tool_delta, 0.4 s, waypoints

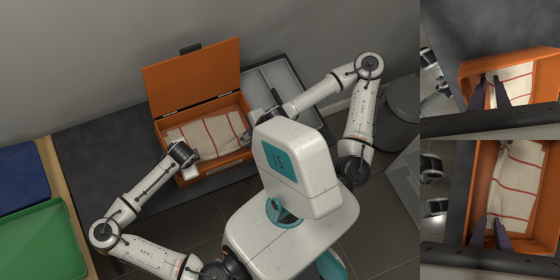R 181 1601 739, -25 96 14, -40 -24 89, 20. L -11 1601 657, 8 96 28, -38 -24 89, 20. Base. Camera 1636, 3 91 42, 100 -4 0

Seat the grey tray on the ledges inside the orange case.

R508522433504501478500 L491521431500500500504 B500500500
